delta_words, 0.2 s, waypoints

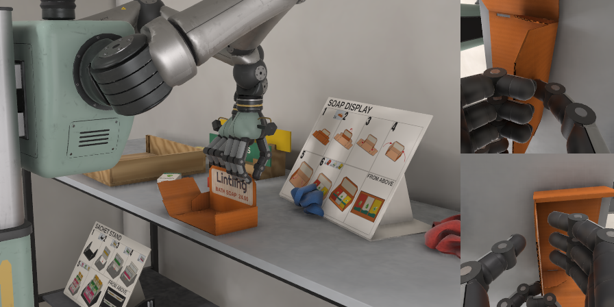R 43 332 1476, 0 100 0, -80 -1 -59, 23, tips 0 -21 145, 23 20 146, 0 20 147, -23 19 146. L -10 357 1568, -27 94 -21, 74 35 58, 0, tips 0 0 145, 23 -11 108, 0 -11 108, -23 -11 108. Base. Camera 453, 0 19 98, 100 0 0

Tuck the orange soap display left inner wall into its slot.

R right 0 tipaway 0 open 1t500500500i500500500m500500500r500500500 L left 1 down 5 tipaway 0t500499499i500500501m500501500r500501500 B500500500
